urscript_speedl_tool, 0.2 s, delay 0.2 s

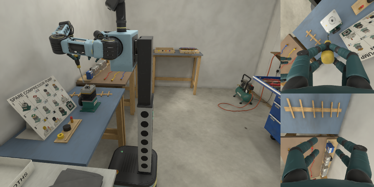R -429 342 1500, -35 93 13, -94 -34 -8, 46, tips 18 -31 131, 19 31 131, -19 31 131, -19 -31 131. L -482 273 1241, 13 99 7, -68 15 -72, 6, tips 19 12 129, 19 -10 130, -19 -10 130, -19 13 130. Base. Camera 667, 0 42 91, 100 0 0

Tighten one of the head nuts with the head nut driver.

speedl(in_tool([0.000, 0.000, 0.000, 0.00, 0.00, 0.00]), a=5) # right
rq_move(149) # right
set_thumb([0.000, 0.000, 0.000]) # right
set_index([0.000, 0.000, 0.000]) # right
set_middle([0.000, 0.000, 0.000]) # right
set_ring([0.000, 0.000, 0.000]) # right
speedl(in_tool([0.005, -0.012, -0.004, -0.16, 0.10, -0.72]), a=5) # left
rq_move(255) # left
set_thumb([0.000, 0.000, 0.000]) # left
set_index([0.000, 0.000, 0.000]) # left
set_middle([0.000, 0.000, 0.000]) # left
set_ring([0.000, 0.000, 0.000]) # left
set_base([0.000, 0.000, 0.00])
